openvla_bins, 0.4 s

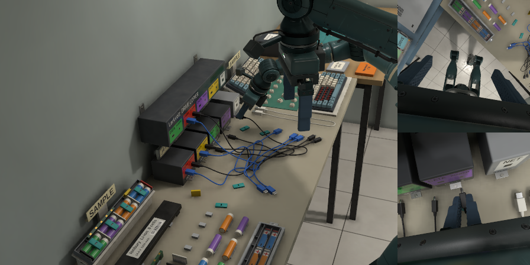R 149 -65 1728, -38 65 65, 42 -50 75, 11. L 182 -46 911, 7 85 52, -6 -52 85, 110. Base. Camera 915, -7 -85 -52

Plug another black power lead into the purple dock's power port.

124 131 136 127 128 127 0 128 128 128 128 128 128 255 128 128 128
